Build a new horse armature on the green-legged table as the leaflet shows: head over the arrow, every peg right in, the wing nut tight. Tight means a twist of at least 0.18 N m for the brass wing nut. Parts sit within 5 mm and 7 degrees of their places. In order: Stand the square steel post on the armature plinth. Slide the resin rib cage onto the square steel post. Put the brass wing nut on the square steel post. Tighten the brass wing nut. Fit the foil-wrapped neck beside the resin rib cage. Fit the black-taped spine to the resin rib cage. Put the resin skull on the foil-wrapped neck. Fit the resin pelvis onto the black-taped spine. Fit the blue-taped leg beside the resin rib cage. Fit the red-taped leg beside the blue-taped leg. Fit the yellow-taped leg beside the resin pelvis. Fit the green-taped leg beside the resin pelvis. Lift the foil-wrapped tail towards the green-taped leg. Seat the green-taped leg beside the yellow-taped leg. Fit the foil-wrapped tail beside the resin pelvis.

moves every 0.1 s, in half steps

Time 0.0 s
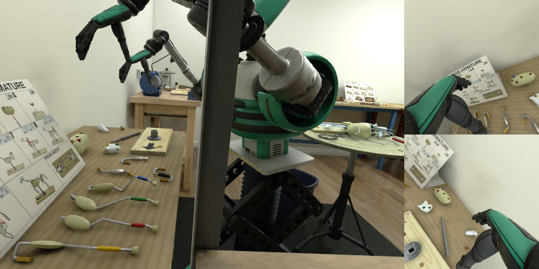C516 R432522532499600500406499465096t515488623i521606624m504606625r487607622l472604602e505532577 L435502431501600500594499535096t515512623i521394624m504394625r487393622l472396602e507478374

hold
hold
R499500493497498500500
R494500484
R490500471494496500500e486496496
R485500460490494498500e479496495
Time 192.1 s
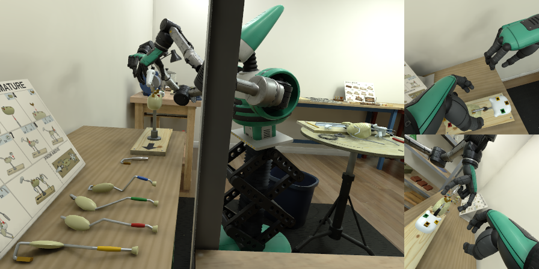C516 R429518555492592462496462408029t515525625i524569626m506569625r490540566l478539559e478547627 L449520528517593533595476519069t515495624i524411625m507412625r490460566l479461559e510509458

L430490466506500497500
L423502486509500498500
L429512499509500498500
L446514505507500499500
L468510507506500500500
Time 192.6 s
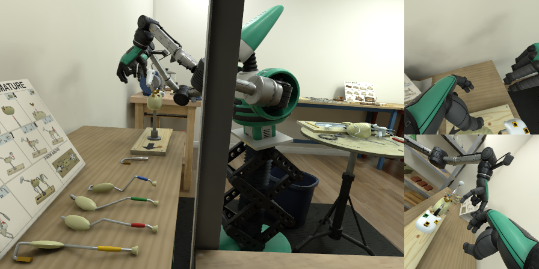C516 R429518555492592462496462408029t515525625i524569626m506569625r490540566l478539559e478547627 L432520523520590539594472517069t515495624i524411625m507412625r490460566l479461559e507509465

L487504506
L498502504
hold
hold
hold
B501504498
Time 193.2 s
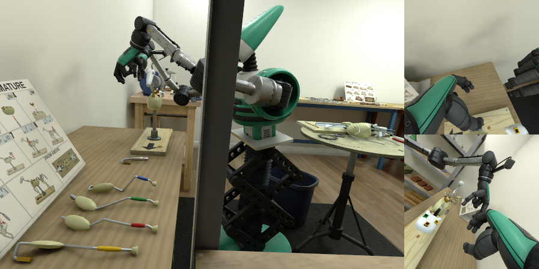C516 R429518555492592462496461408029t515525625i524569626m506569625r490540566l478539559e478547627 L430520523519589541594472517069t515495624i524411625m507412625r490460566l479461559e506510466

B502512495
B503523492
B504533489
B506542485
B508549481
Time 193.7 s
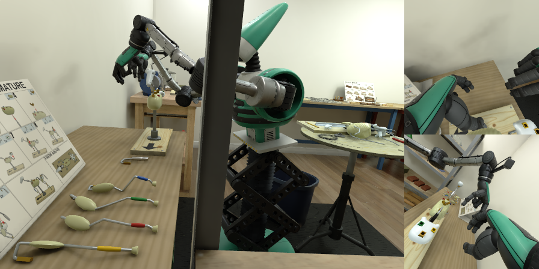C516 R431518547491592462493461408029t515525625i524569626m506569625r490540566l478539559e482547617 L431520516521589540595472514069t515495624i524411625m507412625r490460566l479461559e506510455

B510556479
B510563477
B511568475
B510571473
B512573473
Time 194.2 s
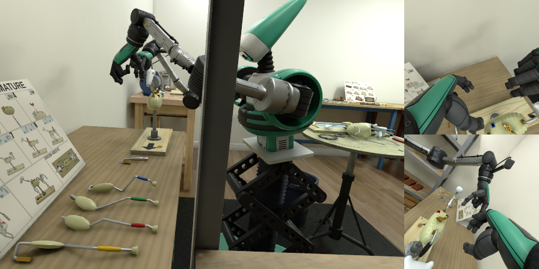C516 R438517527487592463486461409029t515525625i524569626m506569625r490540566l479539559e491547592 L435519496523590538596473506069t515495624i524411625m507412625r490460566l479461559e501510430

B513573473
B513572473
B512568473
B510565476
B509560479
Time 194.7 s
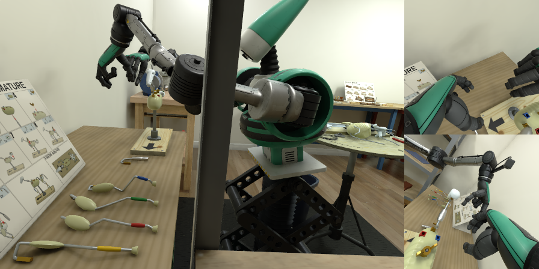C516 R437519505485592464477461411029t515525625i524569626m506569625r490540566l479539559e499547563 L431521473527589536596472497069t515495624i524411625m507412625r490460566l479461559e494510400

B508554481
B507546483
B506536486
B504527490
B502517494
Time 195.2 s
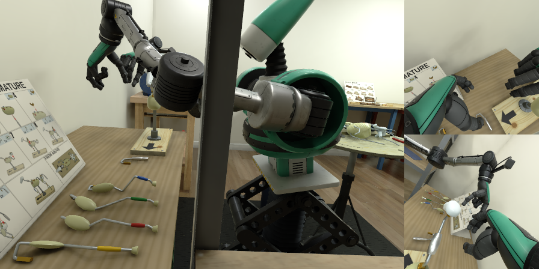C516 R437519490483592465472462412029t515525625i524569626m506569625r490540566l479539559e502547545 L430521459529589535596472492069t515495624i524411625m507412625r490460566l479461559e489510382

hold
hold
hold
hold
hold
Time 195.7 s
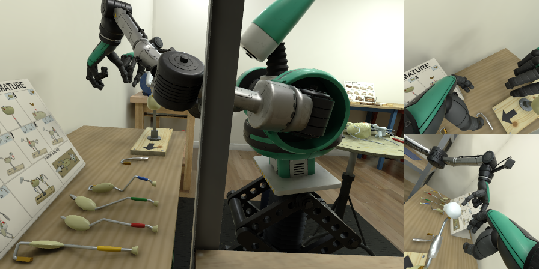C516 R438519489482592465471461412029t515525625i524569626m506569625r490540566l479539559e503547544 L430521459529589534596472491069t515495624i524411625m507412625r490460566l479461559e489510381

hold
hold
hold
hold
hold
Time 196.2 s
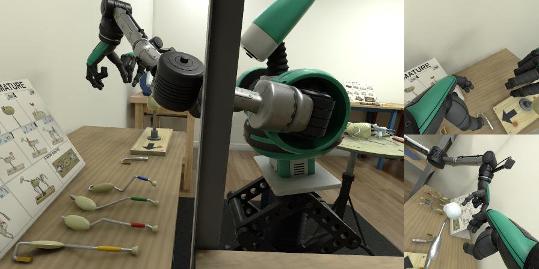C516 R438519489482592465471461412029t515525625i524569626m506569625r490540566l479539559e503547544 L430521458529589534596472491069t515495624i524411625m507412625r490460566l479461559e489510381

L500498497t500499500i500501500m500501500
L496488496498500504500t500493500i500506500m500506500
R501498499 L491476492498498510500t500488500i500512500m500512500
R501496489501500504500 L484458488495496518500t500488500i500512500m500512500
R499494474502502511500 L476442482493496525500t500489500i500512500m500512500
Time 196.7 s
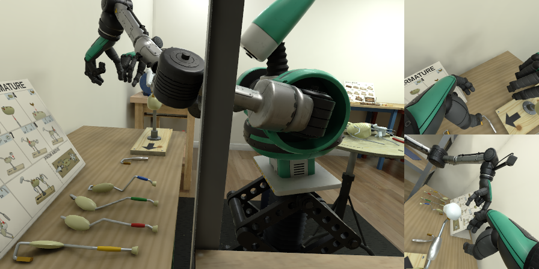C516 R438518488482592465472461412029t515525625i524569626m506569625r490540566l479539559e502547544 L428517457523592533597478493049t515485624i524421625m507422625r490460566l479461559e489508381

R499490450505502520500 L467428476491494529500t500490500i500512500m500512500
R498486432507504526500 L463424471491494532500t500491500i500507500m500507500
R496484415507504532500 L462424464490494533500t500492500i499505500m500505500
R494482406508506536500 L460430455488496535500t500497500i499503500m500503500
R496484402508504536500 L459438442488496535500i500501500m500501500
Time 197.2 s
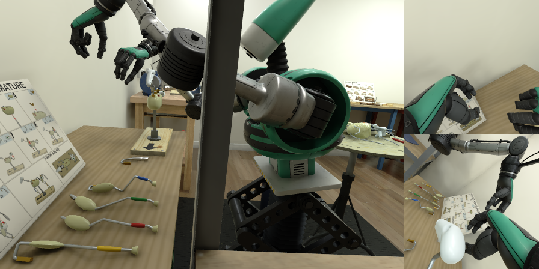C516 R436515471460587472478461411029t515525625i524569626m506569625r490540566l479539559e499547539 L417498448496597525600505498026t515473624i524433625m506433625r490460566l479461559e492499381

R498488402509504535500 L457448434488498532500t500497499i500503499m500503499r500500499e515482465
R504502405510502529500 L456454424488498529500t500499500i500501500m500501500r499500500
R509516408509498522500 L453460421489500526500t500497500i500502500m500502500
R518540415509494510500 L454466418490504525500t501493498i500503499m500503499r500500498l500499498
R524556419511492503500 L454470418490506522500t500500501i501500500m500499500r500500501l501500500
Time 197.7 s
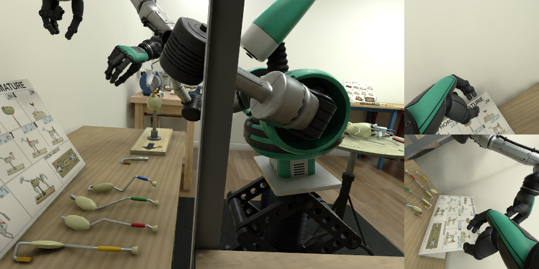C516 R436517448442579479486465408029t515525625i524569626m506569625r490540566l479539559e495548530 L405487429472595516596529496020t515470624i524436625m506436625r490460565l478461559e494496373

R528566421511490498500 L456476421489506518500t500502500i500499500m500499500r500500501
R531568421512488495500 L463480431491506514500t499504501i500498501m500498501l500500501
R531570424513488494500 L473486449494504511500
R531572424513488494500 L482490465497502508500
R530572422512488495500 L491494484
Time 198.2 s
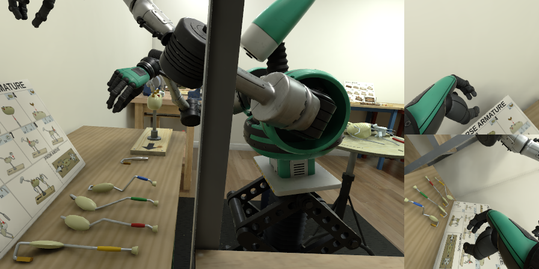C516 R443535428447583483493476403029t515525625i524569626m506569625r490540566l479539559e493552520 L396483414462592511591539489022t515472624i524435625m507435625r490460566l478461559e495497369

R530570422512488495500
R527566428512488492500
R522562435512488489500
R509554447512488484500
R497546460513488478500
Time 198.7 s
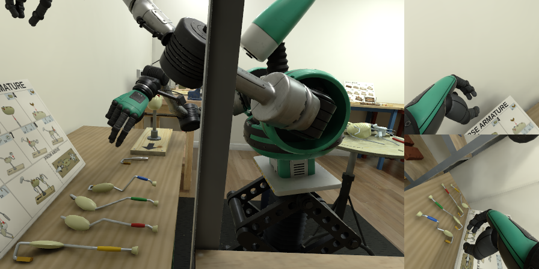C516 R449552411456589487502487401029t515525625i524569626m506569625r490540566l479539559e491555508 L395482413461592511591540489022t515472624i524435626m507435625r490460566l478461559e495497369

R483536472510488472500
R479532479509488468500 L500500500
R474530483509488465500
R475530484511488464500
R474530483512488465500e490456444
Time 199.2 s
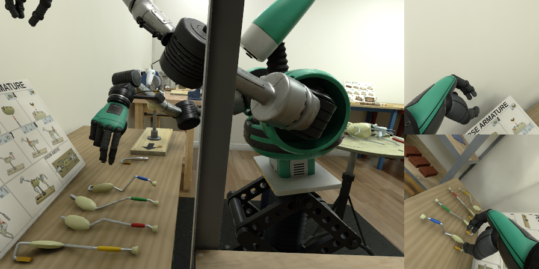C516 R444561405484599493510494401029t515525625i524569626m506569625r490540566l479539559e489549495 L395482413461592511591540489022t515472624i524435625m507435625r490460566l478461559e495497369

R474532483510488467500e491444441
R474530486510490469500e495438437
R477526489509492474500e501438432
R485520492507494481500e506446438
R489512497505496488500e510460451
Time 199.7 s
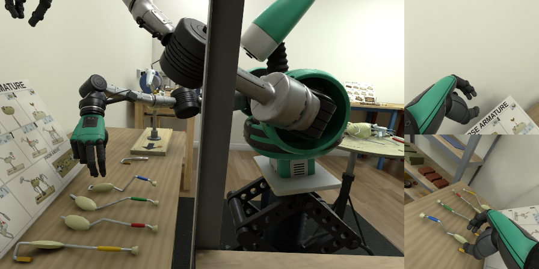C516 R440568402511599501519499402029t515525625i524569626m506569625r490540566l479539559e488534479 L395482413461592511591540489022t515472624i524435625m507435625r490460566l478461559e495497369

R494506500e507478472
R497502500e502494490
Re500498500
hold
hold
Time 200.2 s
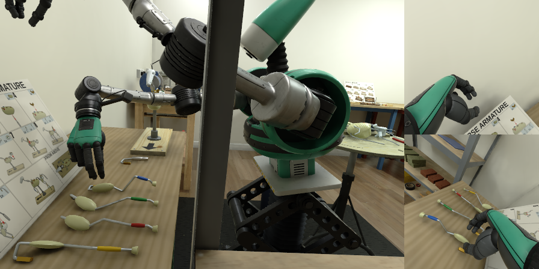C516 R439569402513599502519499402029t515525625i524569626m506569625r490540566l479539559e489531475 L395482413461592511591540489022t515472624i524435626m507435625r490460566l478461559e495497369

hold
hold
R499498499 L500498497
hold
hold
hold
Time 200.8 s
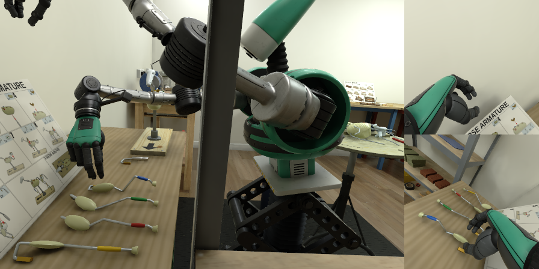C516 R439569401513599502519499402029t515525625i524569626m506569625r490540566l479539559e489531475 L395482412461592511591540489022t515472624i524435626m507435625r490460566l478461559e495497368

hold
R503506500
R504514499499500499500
R507524499e497512511
R507532499e496512517
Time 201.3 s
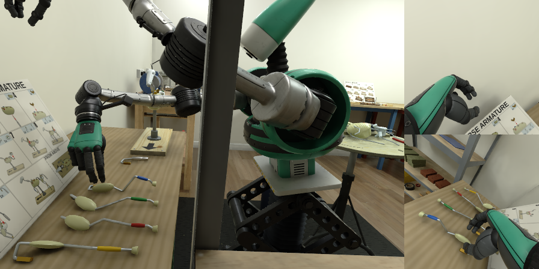C516 R440572401513599501519499402029t515525625i524569626m506569625r490540566l479539559e489533476 L395482412461592511591540489022t515472624i524435626m507435625r490460566l478461559e495497368

R508534500e496514517
R506530500e499512511
R506522500
R503518500
R503512500
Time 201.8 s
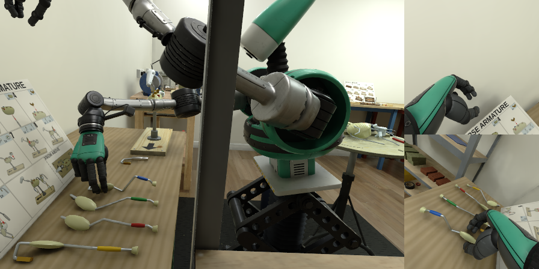C516 R441579401513599501519499402029t515525625i524569626m506569625r490540566l479539559e489535478 L395482413461592511591540489022t515472624i524435625m507435625r490460566l478461559e495497368

R501508501e498498504
R501504501
hold
hold
Rt500504500i500496500m500497500
Rt500506500i500494500m500495500
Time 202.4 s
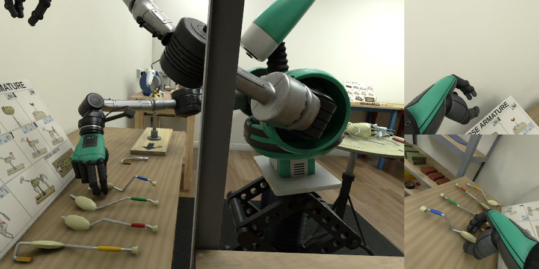C516 R441580401514599501519499402028t515525625i524568626m506569625r490540566l479539559e488535479 L395482413461592511591540489022t515472624i524435626m507435625r490460566l478461559e495497368

hold
Rt500505500i500494500m500495500
Rt500505500i500494500m500495500
Rt500505500i500494500m500495500
Rt500505500i499494500m500495500
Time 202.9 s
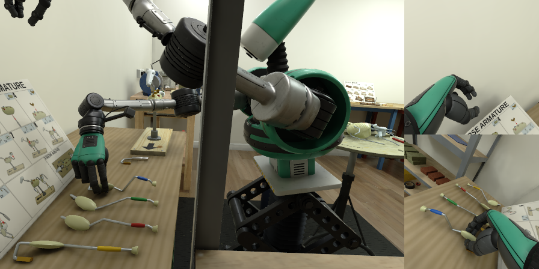C516 R441580401514599501519499402011t515533625i524559626m506561625r490540566l479539559e488535479 L395482413461592511591540489022t515472624i524435626m507435625r490460566l478461559e495497368

Rt500501500i499497500m500495500
Ri499499499m500495500
Rt501506498i499496498m500499499
Rt501512496i499494498m500498498r500501498l500501498
Rt502517495i499492498m500496497r500500497l501500497
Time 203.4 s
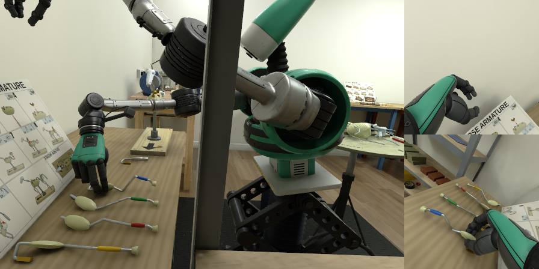C516 R441580401514599501519499402009t515534625i524557626m506558625r490540566l478539559e488535479 L395482413461592511591540489022t515472624i524435626m507435625r490460566l478461559e495497368

Rl501501497
Rr500500497l501501497
Rt501514495m499494497r500500497
Rl500500498
Rr500500497l500500498
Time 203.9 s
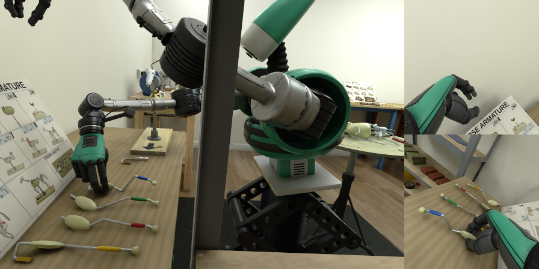C516 R441580401514599501519499402007t515535624i524557626m506558625r490540561l479540554e488535479 L395482413461592511591540489022t515472624i524435626m507435625r490460566l478461559e495497368

hold
R500498500t502514496r500501497l500501498 L500498494
R500494500 L495494483501502501500
R501482499e496486504 L491490463503502506500
R501468499r499501498l500501499e494474508 L485488441502502509500
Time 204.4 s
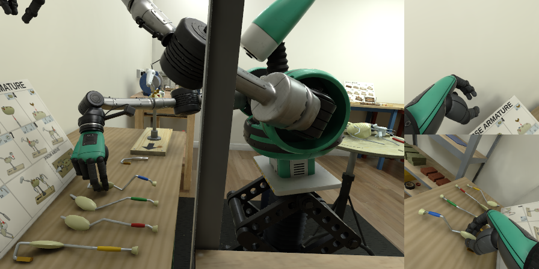C516 R441577401514599501519499402008t515535625i524557626m506558625r490541558l479541552e488534479 L394481408459590512590542489022t515472624i524435626m507435625r490460566l478461559e496497367

R503456497503504503500e489466512 L482484425504502510500
R506450497507508505500e491462516 L480482418504504510500
R510452493514512509500e492456518 L484484431504504507500
R515460492519518512500i498492497r500502499e493452517 L487490450503502506500
R516466491522520515500 L492494473501500504500
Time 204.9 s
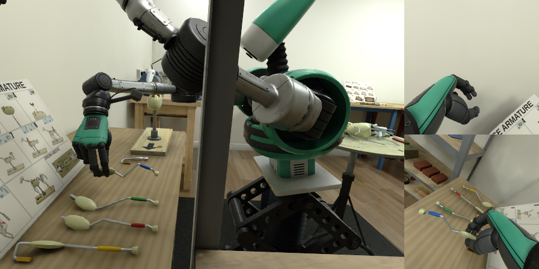C516 R443567400507599511509510401008t515535625i524557626m506558625r490543556l478542551e486524483 L389478391454587516587548488022t515472624i524435625m507435625r490460566l478461559e497498363

R516470491522522515500
R518472490525524516500 L501498499
R519472488525524516500
R519472488526522517500
R518474490524522518500
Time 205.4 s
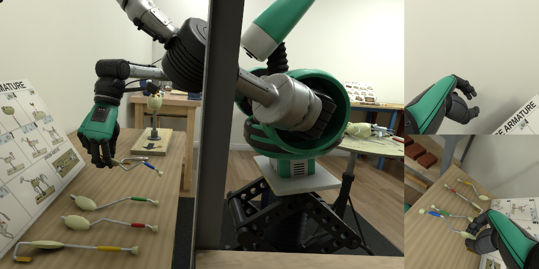C516 R447560398497595532486531406008t514535625i524557626m506558625r490543556l478542551e488513480 L389477391453587515587549488022t515472624i524435625m507435625r490460566l478461559e497498362

R513472491524522518500
R503472495520524520500
R486472502514524522500
R465472512507522523500e506488495
R445472522503520527500e500496508
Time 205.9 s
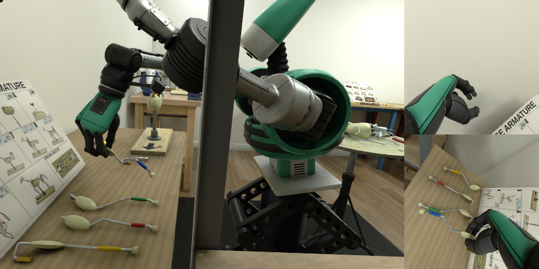C516 R443553399489589545461538416008t514535625i524557626m506558625r490543556l478542551e491506474 L389477390453587515587549488022t515472624i524435625m507435625r490460566l478461559e497498362

R432472529497520530500
R426470531494520532500
R425470533494518532500e492498521
R432468532494518532500e493500525
R441462536493522531500
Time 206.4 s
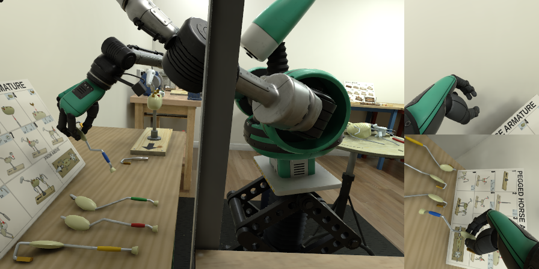C516 R425545407472585544439520424008t514535625i524557626m506558625r490543556l478542551e490505479 L389477391453587515587549488022t515472624i524435626m507435625r490460566l478461559e497498362

R460448539490524528500
R481432544486524523500
R500420548483526520500 L503498500
R513414553481528517500e508452563
R518414551482526516500e510454553
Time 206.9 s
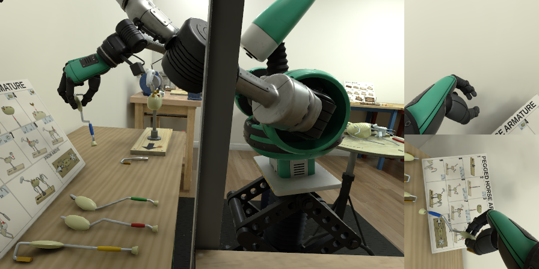C516 R422527419466585539421496439008t514535625i524557626m506558625r490543556l478542551e490497491 L389477391453587515587549488022t515472624i524435625m507435625r490460566l478461559e497498362

R517420546484524515500e514456546
R514434536488520511500
R510456526490514507500
R506474516494508503500
R503488506499504501500
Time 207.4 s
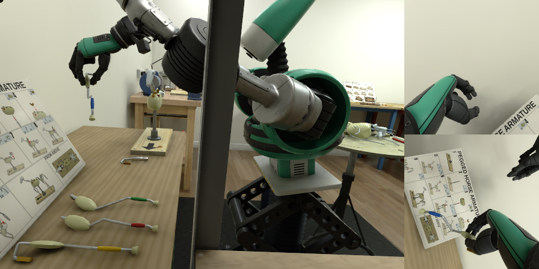C516 R425514426464586536415485450008t514535625i524557626m506558625r490543556l478542551e492489500 L389477391453587515587549488022t515472624i524435625m507435625r490460566l478461559e497498362

hold
Rt501514495m500495498
hold
hold
B496494500
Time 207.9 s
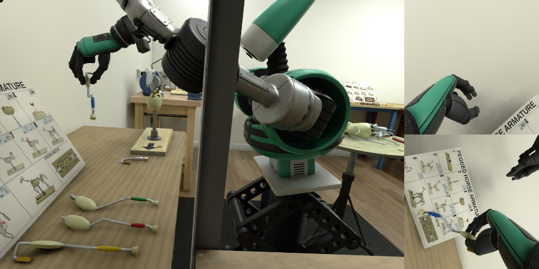C516 R425514426464586536414485451007t514535624i524557626m506558625r490543556l478542551e492489499 L389477391453587515587549488022t515472624i524435625m507435625r490460566l478461559e497498362

B488485500
B480474500
B474466500
B470460500
R503498506 B468459500
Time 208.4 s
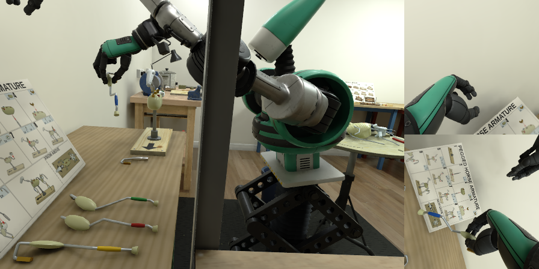C516 R436514442464586536414485451007t514535624i524557626m506558625r490543556l478542551e502489513 L400477407453587515586549488022t515472624i524435625m507435625r490460566l478461559e507498376

B471462500
B476469500
B483478500
B490488500
hold
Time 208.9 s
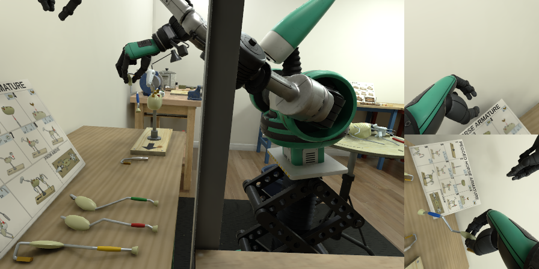C516 R446514454464586536414484451007t514535624i524557626m506558625r490543556l478542551e513489527 L410477419453587515586549488022t515472624i524435625m507435625r490460566l478461559e518498390

hold
hold
hold
hold
hold
